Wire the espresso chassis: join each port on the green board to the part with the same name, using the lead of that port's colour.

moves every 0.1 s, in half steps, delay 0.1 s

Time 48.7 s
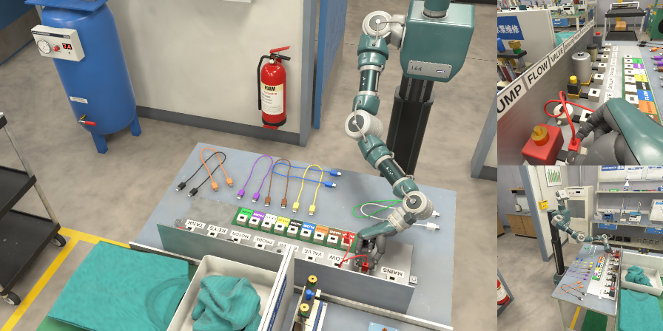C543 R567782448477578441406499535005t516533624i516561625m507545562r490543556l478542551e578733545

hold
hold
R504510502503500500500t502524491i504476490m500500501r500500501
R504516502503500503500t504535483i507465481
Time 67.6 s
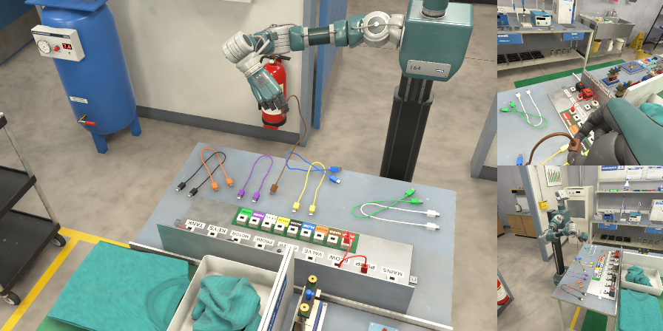C543 R513703540547587514530500405005t515533624i516561625m507545563r490543556l478542551e513694623

R497402508510544445500
R498402507504540448500
R500400506501536453500
R501398504499530460500
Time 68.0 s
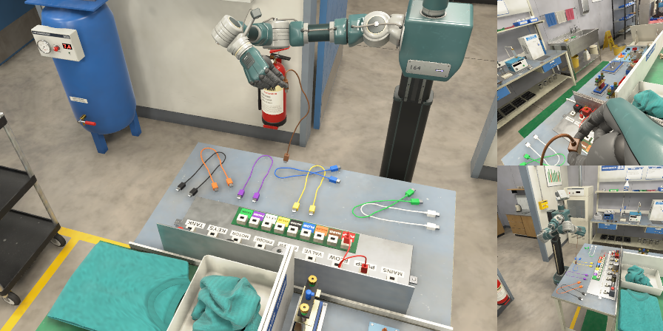C543 R513683540578563499500500400005t515533624i516561625m507545563r490543556l478542551e513691626

R501398501497524470500t503513496
R503406500498516480500
R504418499499508490500
R504438499
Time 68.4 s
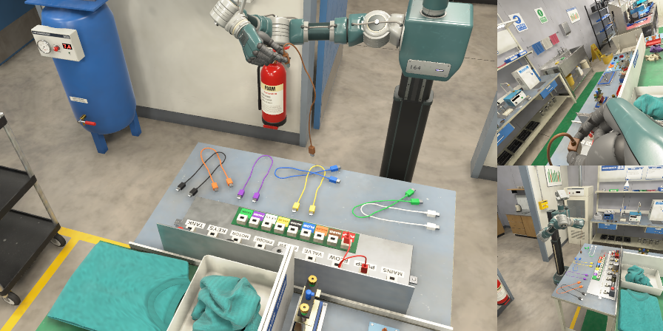C543 R513662540587547486484500401005t516533624i516561625m507545563r490543556l478542551e513688627

R504456499
R504474502
R506486503
hold
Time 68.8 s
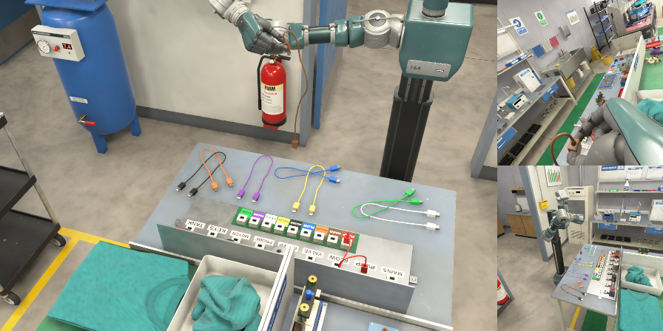C543 R513654539587547486484500401005t516533624i516561625m507545563r490543556l478542551e512689618

hold
hold
hold
hold
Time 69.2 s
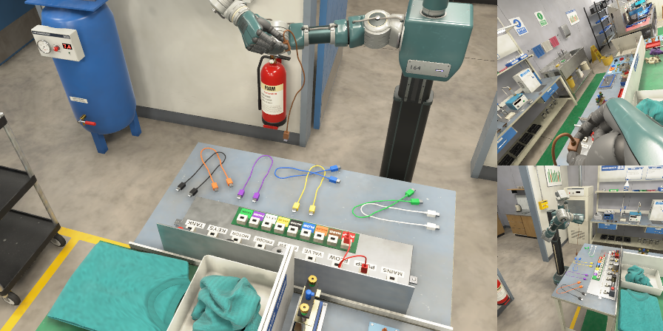C543 R513654540587547486484500401005t516533624i516561625m507545563r490543556l478542551e512689617

R504500502
hold
hold
hold
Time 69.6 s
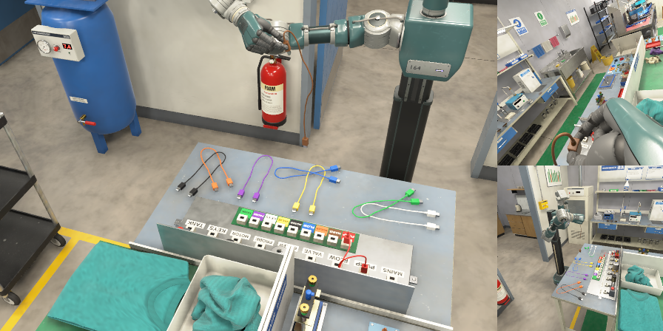C543 R513654539587547486484500401005t516533624i516561625m507545563r490543556l478542551e512689618

hold
hold
hold
hold
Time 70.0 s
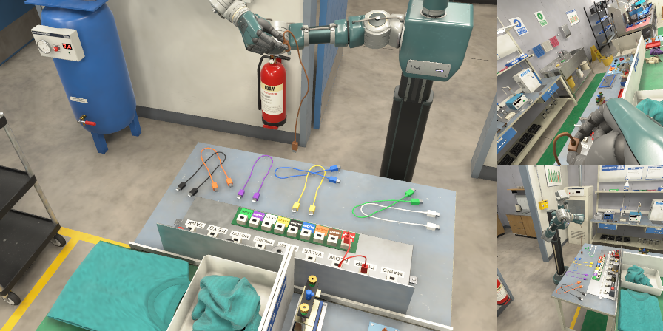C543 R513654539587547486484500401005t516533624i516561625m507545563r490543556l478542551e512689618

hold
hold
hold
hold
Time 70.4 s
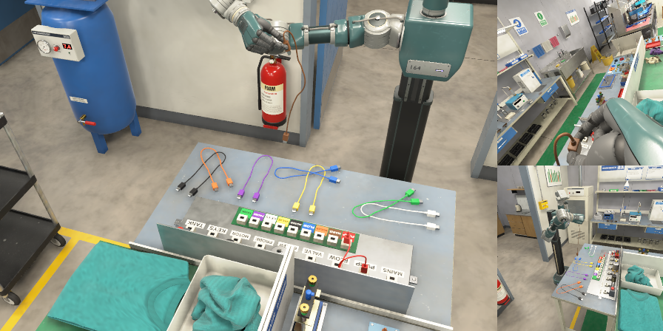C543 R513654539587547486484500401005t516533624i516561625m507545563r490543556l478542551e512689618

hold
hold
hold
hold
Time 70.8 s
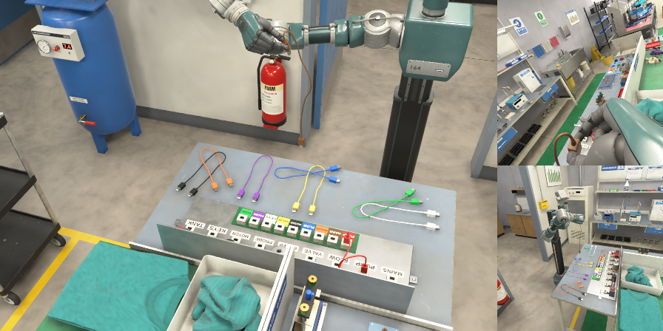C543 R513654539587547486484500401005t516533624i516561625m507545563r490543556l478542551e512689618

hold
hold
hold
hold
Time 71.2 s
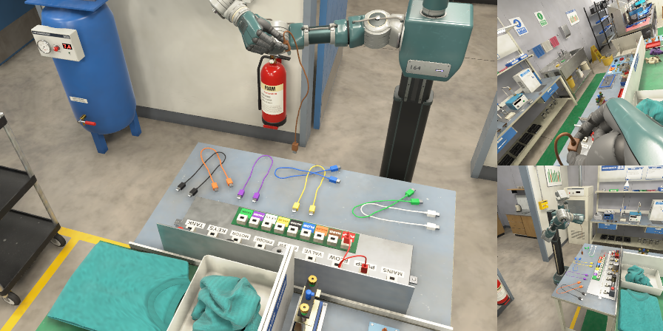C543 R513654539587547486484500401005t516533624i516561625m507545563r490543556l478542551e512689618

hold
hold
hold
hold
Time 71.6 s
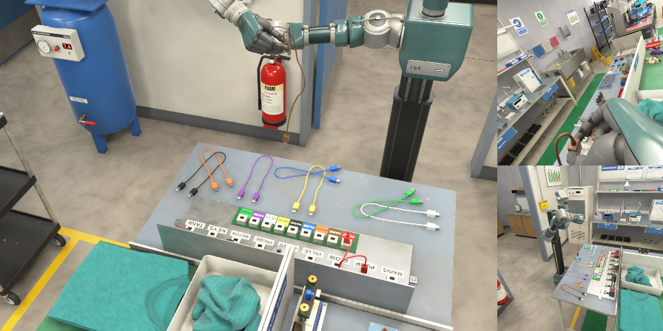C543 R513654539587547486484500401005t516533624i516561625m507545563r490543556l478542551e512689618

hold
hold
hold
hold
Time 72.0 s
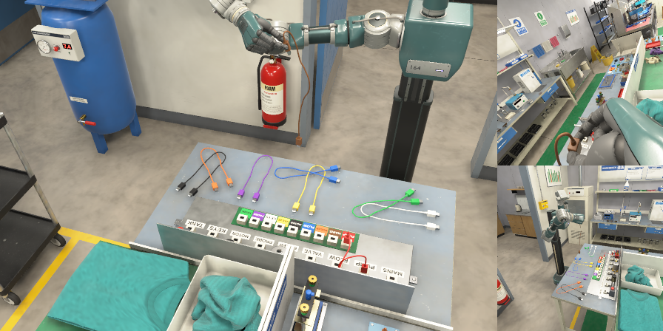C543 R513654539587547486484500401005t516533624i516561625m507545563r490543556l478542551e512689618

hold
hold
hold
hold
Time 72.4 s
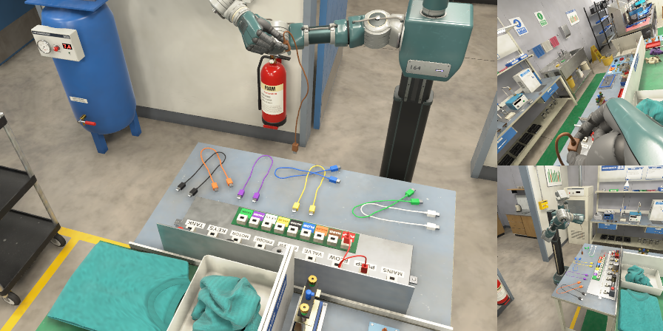C543 R513654539587547486484500401005t516533624i516561625m507545563r490543556l478542551e512689618

hold
hold
hold
hold
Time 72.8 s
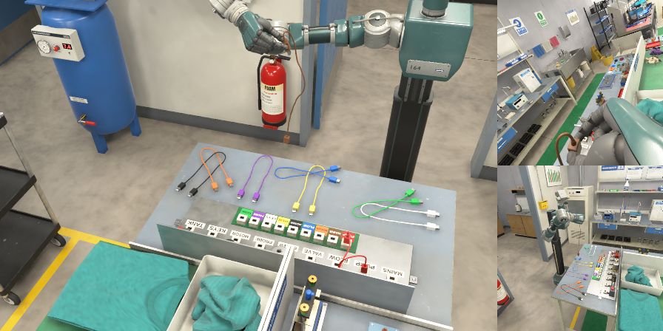C543 R513654539587547486484500401005t516533624i516561625m507545563r490543556l478542551e512689618

hold
hold
hold
hold
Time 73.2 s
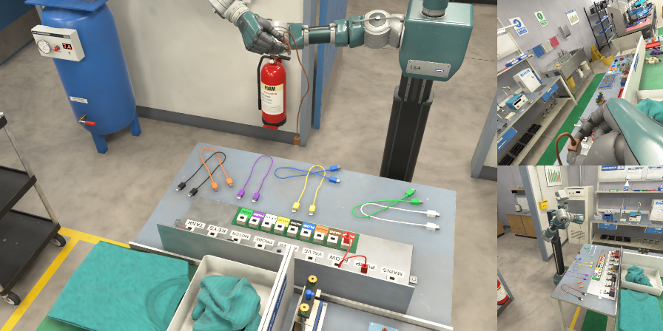C543 R513654539587547486484500401005t516533624i516561625m507545563r490543556l478542551e512689618

hold
hold
hold
hold
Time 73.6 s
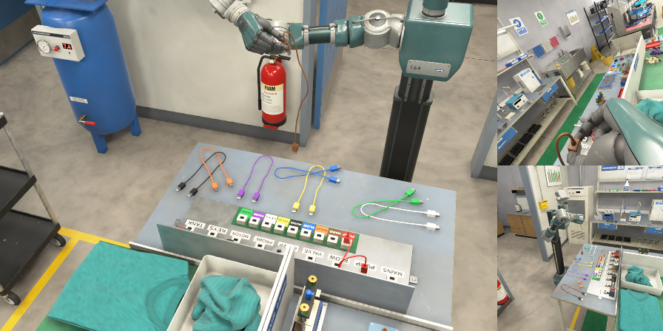C543 R513654539587547486484500401005t516533624i516561625m507545563r490543556l478542551e512689618

hold
hold
hold
hold
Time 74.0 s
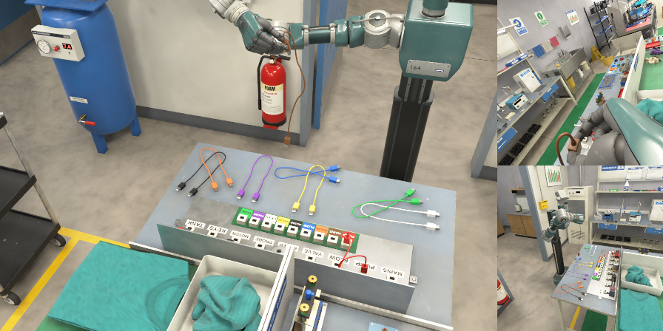C543 R513654539587547486484500401005t516533624i516561625m507545563r490543556l478542551e512689618

hold
hold
hold
hold
